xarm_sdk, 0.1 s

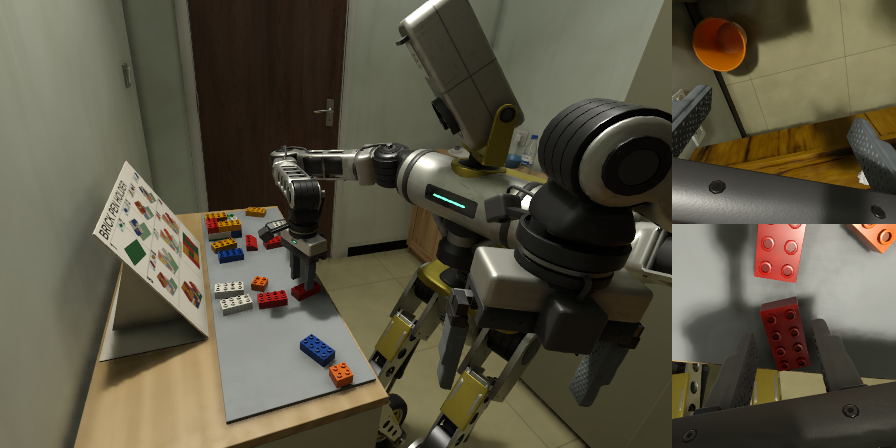R 313 -204 854, 0 0 -100, 8 -100 0, 43. L 400 300 1075, 0 0 -100, -75 66 0, 110. Base. Camera 677 380 1331, -55 -71 -43, -81 59 6
right.set_servo_cartesian([313.0, -203.7, 854.0, -179.9, -0.1, 4.6])
right.set_gripper_position(335)
left.set_servo_cartesian([399.5, 299.6, 1075.4, 179.8, -0.2, -131.7])
left.set_gripper_position(850)
base.move(0.0, 0.0, 0.0)

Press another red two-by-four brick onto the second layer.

right.set_servo_cartesian([313.0, -203.7, 854.0, -179.8, -0.1, 4.6])
left.set_servo_cartesian([399.5, 299.5, 1075.3, 179.8, -0.2, -131.7])
